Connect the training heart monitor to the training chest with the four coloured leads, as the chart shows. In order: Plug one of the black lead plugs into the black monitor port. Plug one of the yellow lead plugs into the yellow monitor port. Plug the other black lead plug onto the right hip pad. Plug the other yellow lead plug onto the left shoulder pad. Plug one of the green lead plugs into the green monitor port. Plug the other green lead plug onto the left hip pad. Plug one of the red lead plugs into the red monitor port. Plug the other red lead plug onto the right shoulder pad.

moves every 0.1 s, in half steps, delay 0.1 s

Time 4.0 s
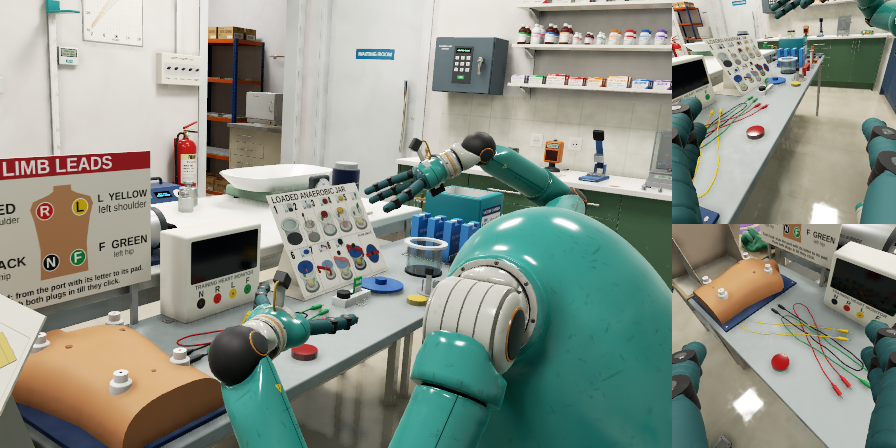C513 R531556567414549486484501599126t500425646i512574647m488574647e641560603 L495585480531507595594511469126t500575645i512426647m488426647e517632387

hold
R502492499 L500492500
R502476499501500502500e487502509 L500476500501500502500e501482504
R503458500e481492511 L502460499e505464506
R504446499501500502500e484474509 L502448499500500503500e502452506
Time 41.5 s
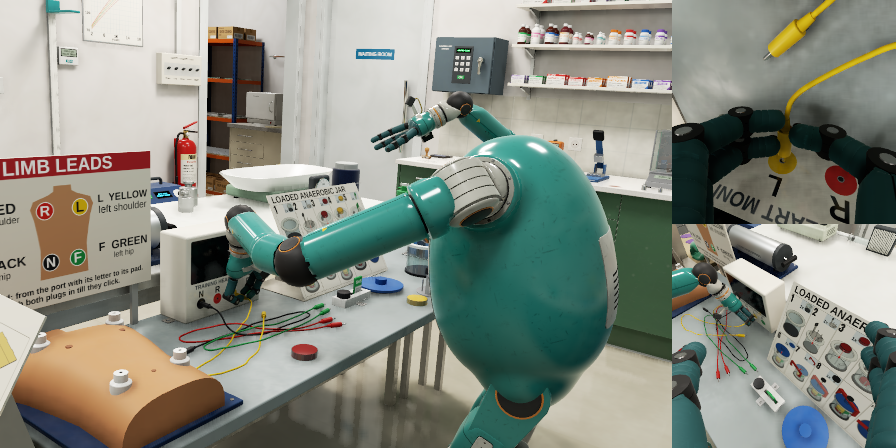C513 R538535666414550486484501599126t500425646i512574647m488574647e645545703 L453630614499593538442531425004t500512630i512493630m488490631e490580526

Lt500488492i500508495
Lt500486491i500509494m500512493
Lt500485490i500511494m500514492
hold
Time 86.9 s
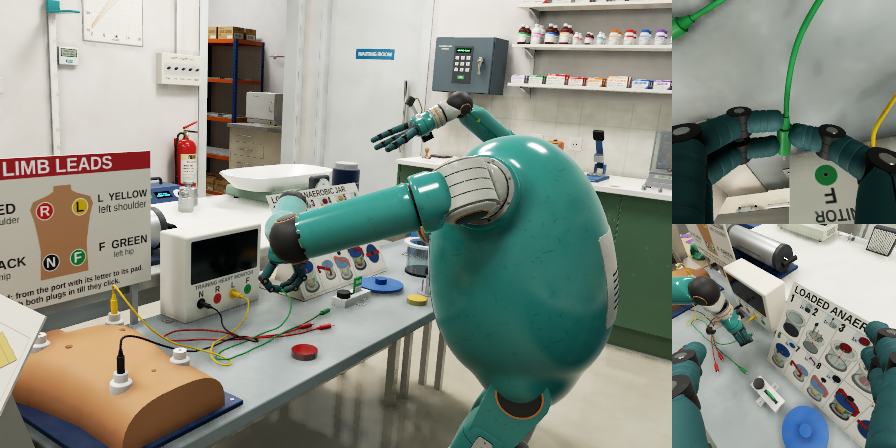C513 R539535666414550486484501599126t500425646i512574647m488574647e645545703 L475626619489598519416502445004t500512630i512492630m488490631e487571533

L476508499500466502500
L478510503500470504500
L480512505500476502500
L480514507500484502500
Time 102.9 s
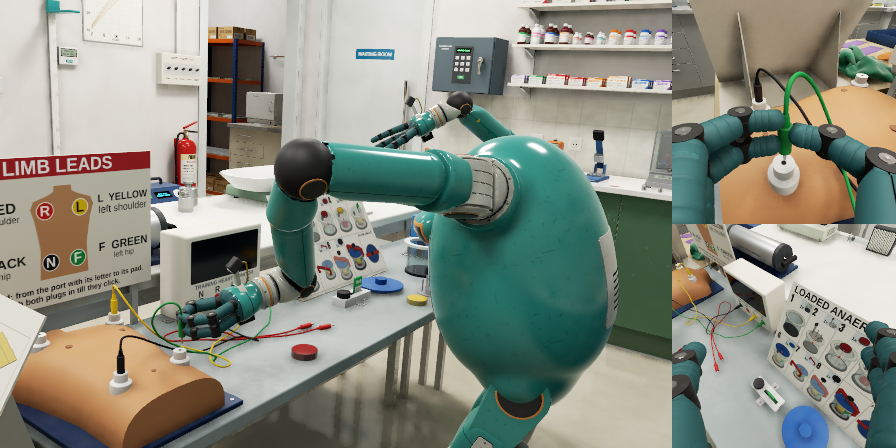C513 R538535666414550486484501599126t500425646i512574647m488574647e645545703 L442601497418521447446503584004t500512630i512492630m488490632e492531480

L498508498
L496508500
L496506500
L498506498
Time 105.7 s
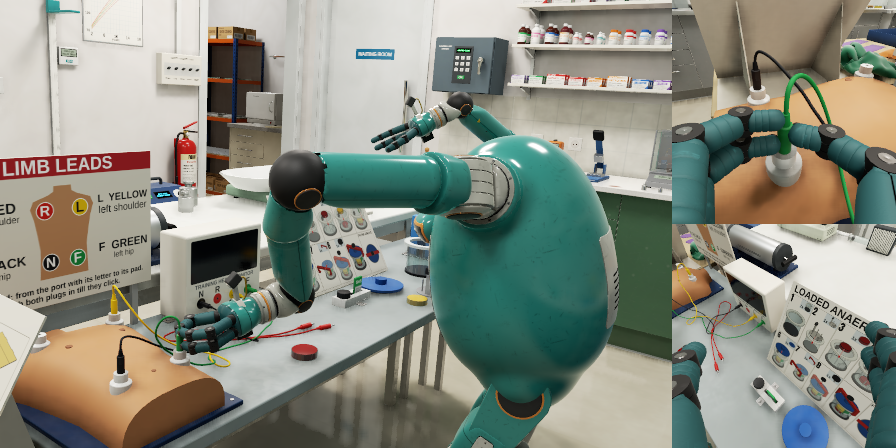C513 R539536666414550486484501599126t500425646i512574647m488574647e645545703 L441608496418520446446503584004t500512630i512492630m488490632e490536484

Lt500507500i500491500m500492498
Lt500508501i500491501m500492499
L502500500t500505500m500495501
L508498504i500498500
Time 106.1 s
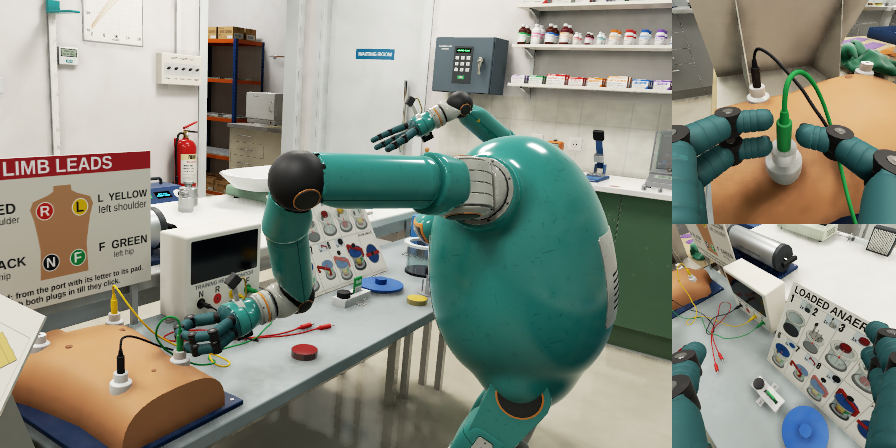C513 R538535666414550486484501599126t500425646i512574647m488574647e645545703 L441608496418520446446504584018t500518630i512483630m488483630e490536484

L517498511t500500499
L529498520
L541494528500500498500
L538468530504500494500
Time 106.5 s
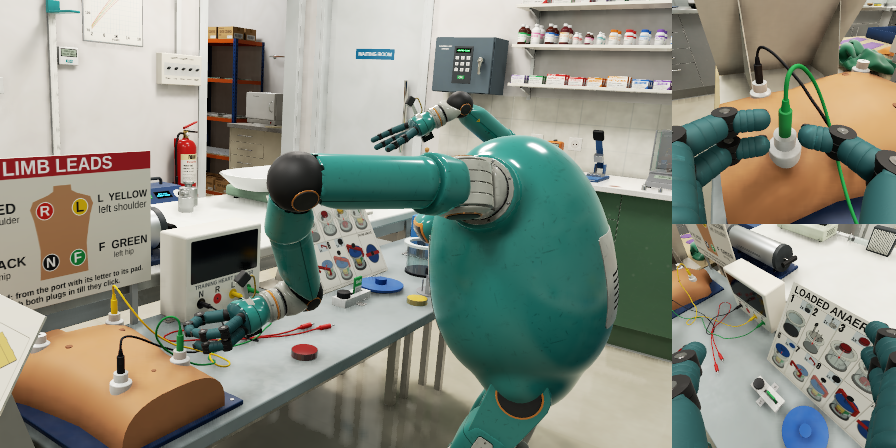C513 R539535666414550486484501599126t500425646i512574647m488574647e645545703 L446608499418521446446504584020t500519629i512482630m488482631e489536485

L531438528509498488500
L528420532513496483500
L528416540515496477500
L529424552517496473500
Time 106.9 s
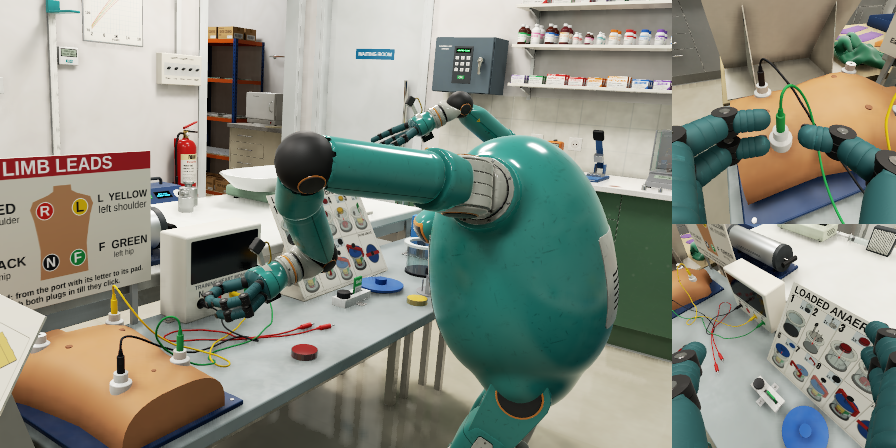C513 R539535666414550486484501599126t500425646i512574647m488574647e645545703 L453594506422533447445503583020t500519629i512482630m488482631e492528481

L531436562520496471500
L530454568520494471500
L530468570520494471500e493466528
L532480572522494471500e490470536
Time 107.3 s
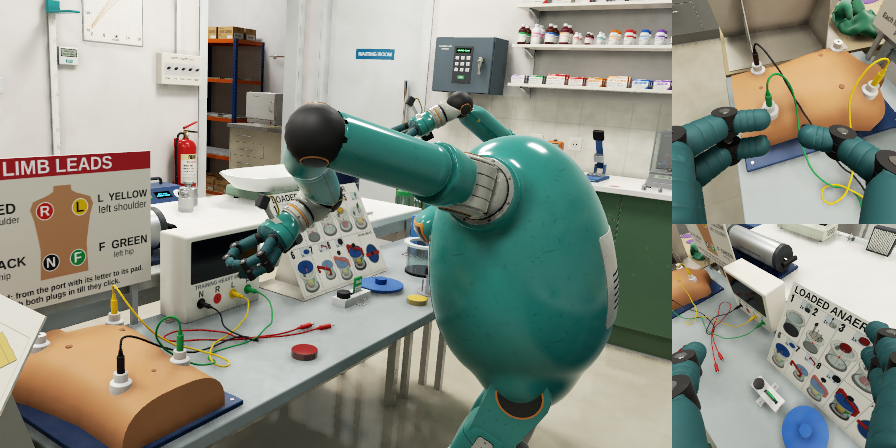C513 R539535666414550486484501599126t500425646i512574647m488574647e645545703 L461582520433556452443503582020t500519629i512482630m488482631e496518480

L534490574522494471500e488474537
L534500576522494471500e486480541
L532512576520496469500e482494541
L530518578522496469500e482500539
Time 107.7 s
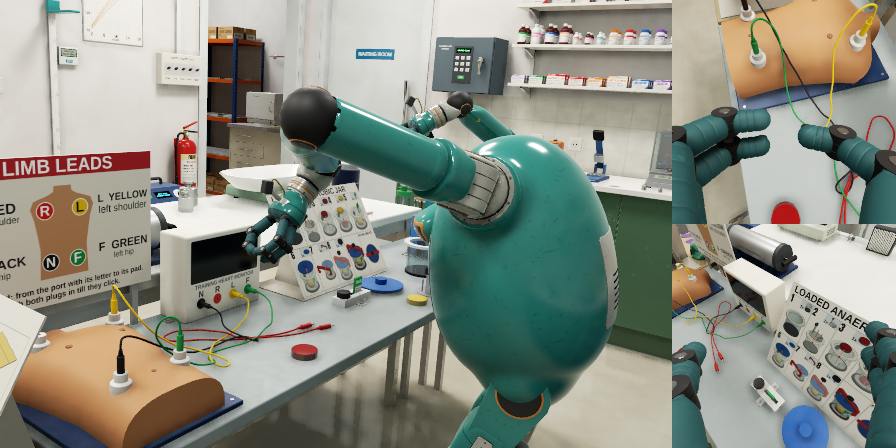C513 R539535666414550486484501599126t500425646i512574647m488574647e645544703 L469581537449576460441503580020t500519629i512482630m488482631e493512488

L532526578522494469500
L532530578522494471500
L532534578522496471500
L530544576522496469500
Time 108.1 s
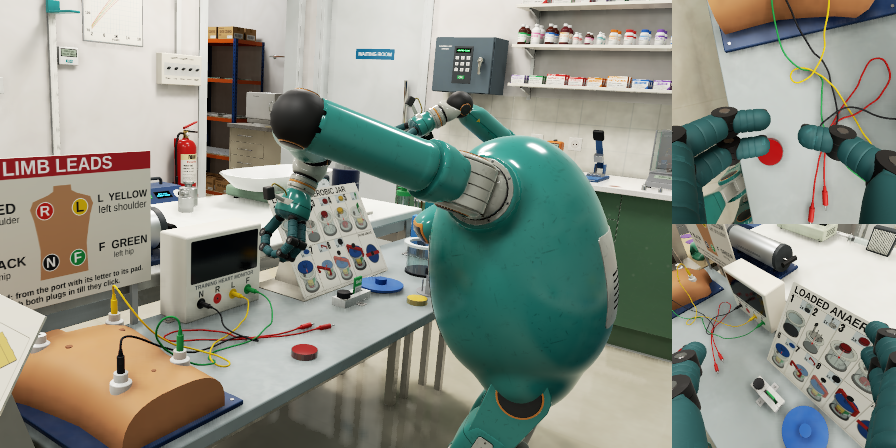C513 R539535666414550486484501599126t500425646i512574647m488574647e645545703 L476587554470591472438504579020t500519629i512482630m488482631e489513497

L530550576522496469500
L530556576522496471500
L528558574522496471500e484538535
L526564569522494471500e486542531
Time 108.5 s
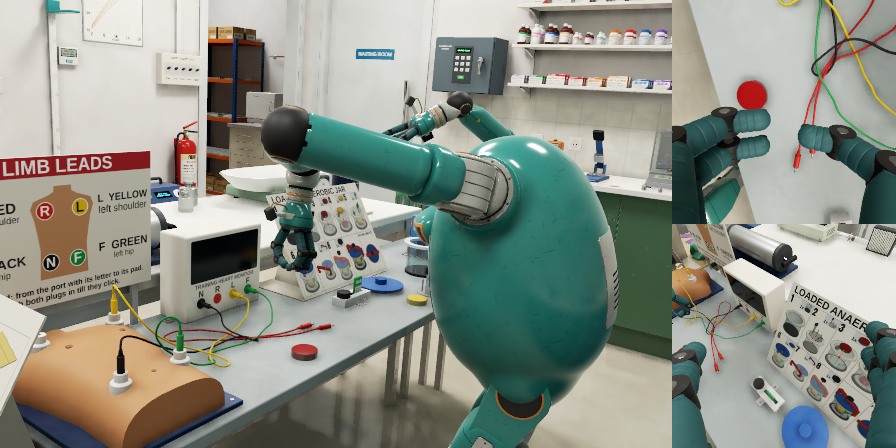C513 R538535666414550486484501599126t500425646i512574647m488574647e645545703 L483598571492599486437506578020t500519629i512482630m488482631e484520506

L527570566521494473500e486552529
L525578561521496473500e487562525
L521578557521496473500
L516572545517496479500
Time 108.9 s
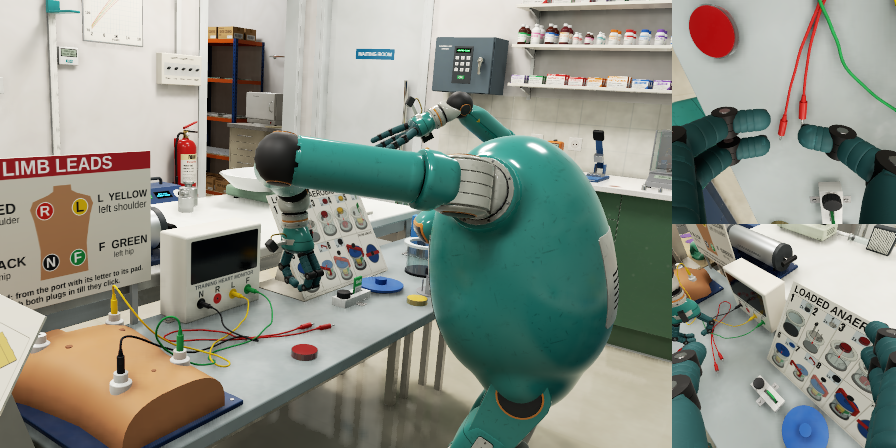C513 R538535666414550486484501599126t500425646i512574647m488574647e645545703 L489614586514599501436508576020t500519629i512482630m488482631e481531513

L512564531513498485500
L509552519509498490500
L505538510
L502520504
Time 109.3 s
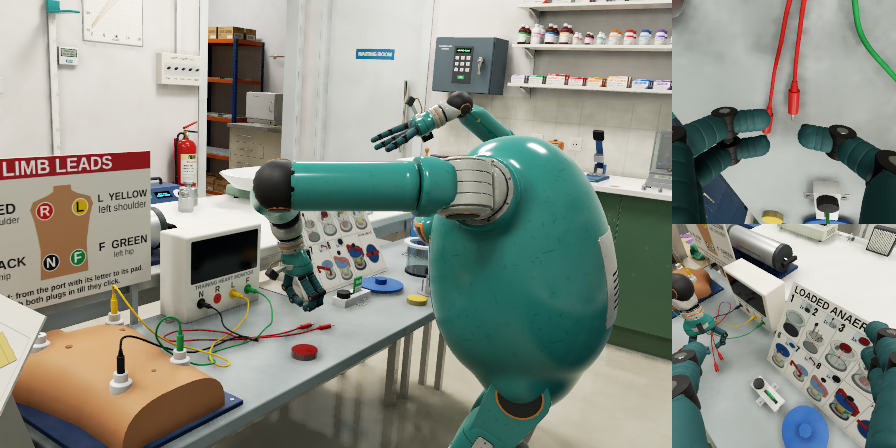C513 R539535666414550486484501599126t500425646i512574647m488574647e645545703 L492627592524597509435509576020t500519629i512482630m488482631e480544517

hold
hold
hold
L498508500498500500500
L496516500496498500500
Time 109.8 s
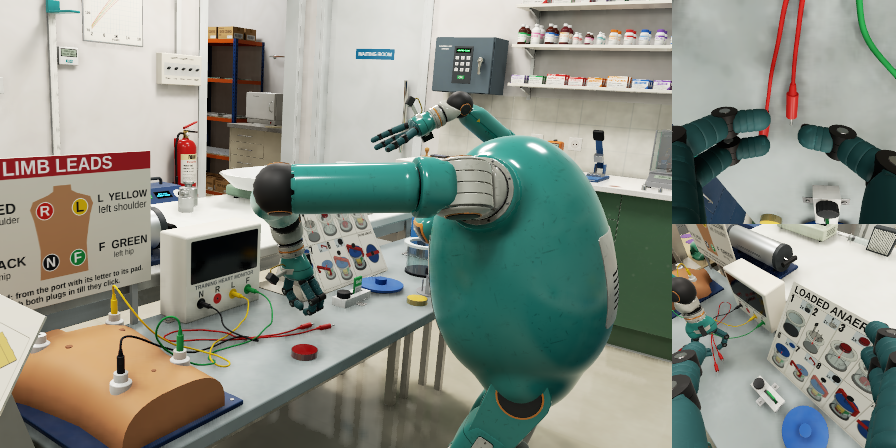C513 R539535666414550486484501599126t500425646i512574647m488574647e645545703 L492629593524597509435509576020t500519629i512482630m488482631e480545517

L496524500494496500500
L494528502494494498500
L496530502496496498500e501512514
L498528500498498500500
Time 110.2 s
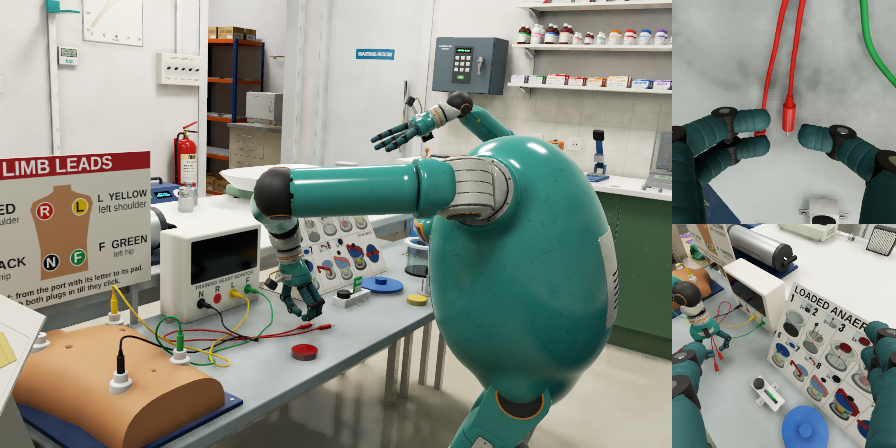C513 R539535666414550486484501599126t500425646i512574647m488574647e645545703 L491633593525597506433512574020t500519629i512482630m488482631e481548520

L498524500
L500522500
L500514500
L500508500
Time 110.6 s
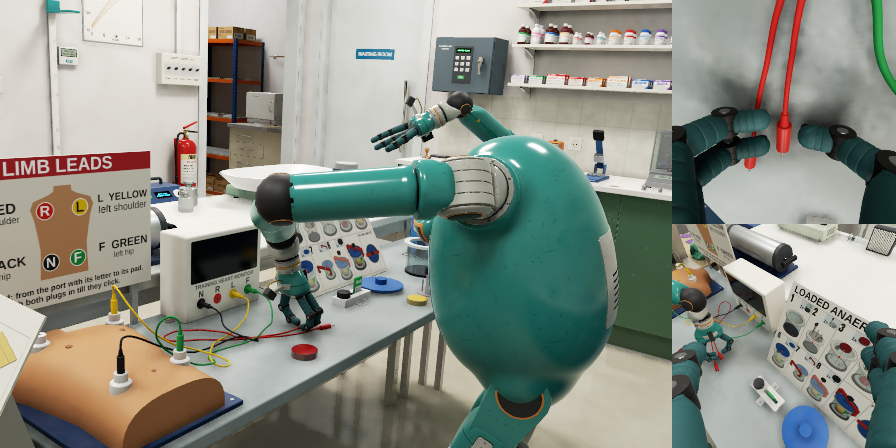C513 R539535666414550486484501599126t500425646i512574647m488574647e645545703 L491639593525597506433513573020t500519629i512482630m488482631e481551522

hold
Lt500500501
hold
Lt500501502
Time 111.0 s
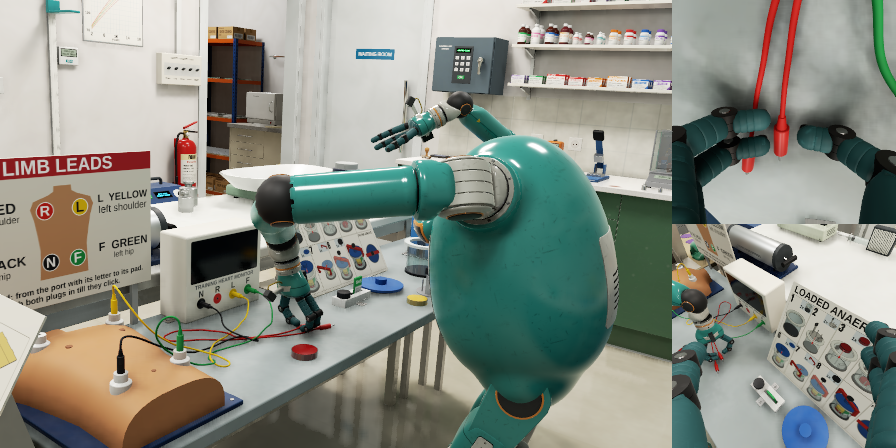C513 R539535666414550486484501599126t500425646i512574647m488574647e645545703 L491639593524597506433512573019t500518628i512482630m488482631e481551522

hold
hold
Lt500497502i500504501m500504500
Lt500496501m500505500
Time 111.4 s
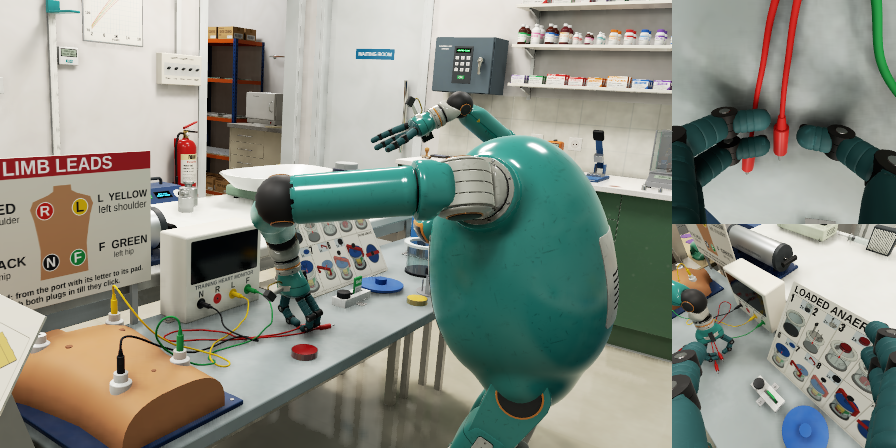C513 R539535666414550486484501599126t500425646i512574647m488574647e645545703 L491639593524597506433512573019t500518629i512482630m488482631e481551522

Li500505500m500505499
L502506496t500497501i500505500m500505500
Lt500497500i500505500m500505500
Li500505500m500505500
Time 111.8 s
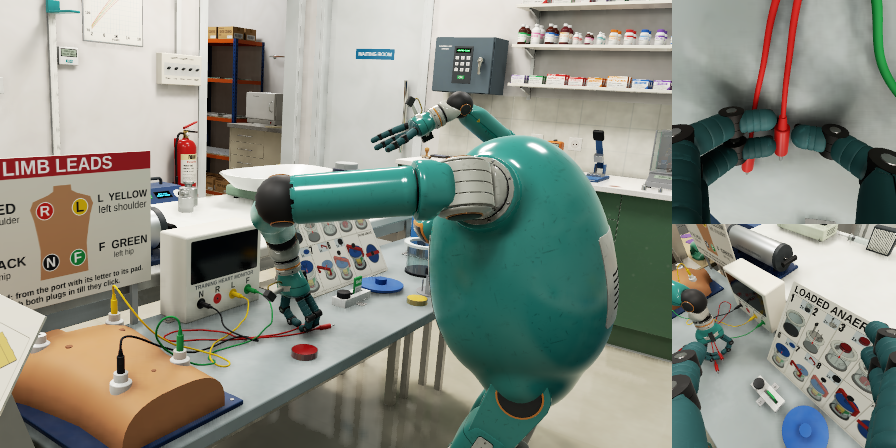C513 R539535666414550486484501599126t500425646i512574647m488574647e645545703 L491639593524597506433512573009t500514629i512487630m488487630e481551522

Lt500502500i500505500m500499500
Lt500499499i500502499m500502498
Lt500498499m500503498
Lt500497499
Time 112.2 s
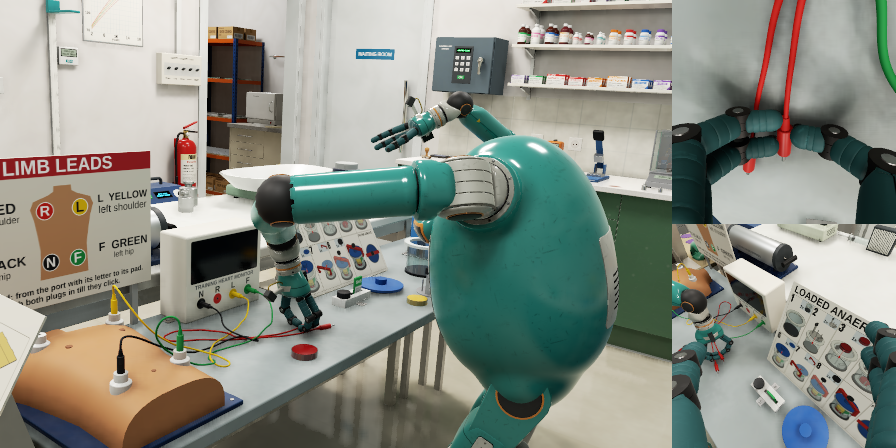C513 R539535666414550486484501599126t500425646i512574647m488574647e645545703 L491639593524597506433512573006t500513629i512491630m488489631e481551522

Li500502499
Lt500497499m500504499
hold
Lt500496498i500503499m500505498
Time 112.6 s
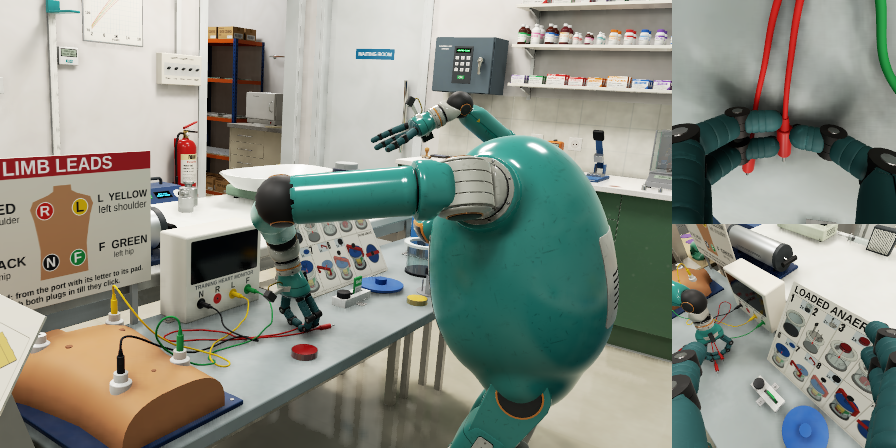C513 R539535666414550486484501599126t500425646i512574647m488574647e645545703 L491640593524597506433512573006t500513628i512490630m488489630e481551522

hold
Lt500495497i500504498m500506497
L500502500
L500494500t500494497i500505498
L498482500
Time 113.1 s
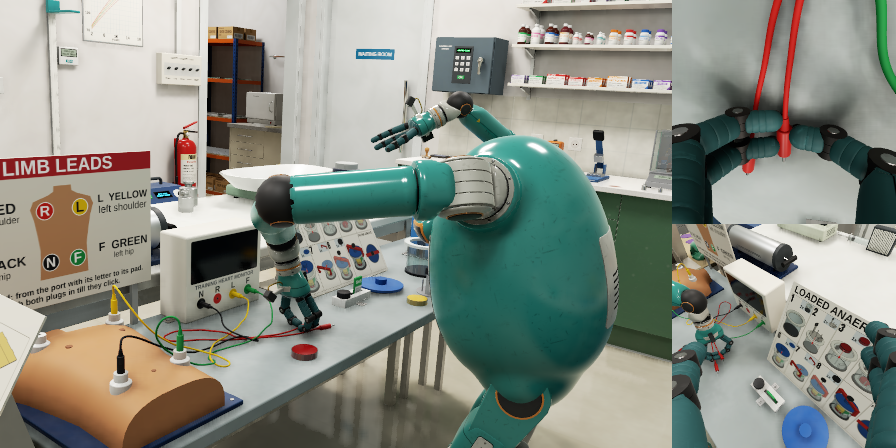C513 R539535666414550486484501599126t500425646i512574647m488574647e645545703 L491640593524597506433513573005t500512628i512491629m488490630e481551522

L498466500500498500500t500492496m500508496
L498458502500494500500i500506497
L496462502500484500500t500491495m500509496
L492472500498474502500i500507497
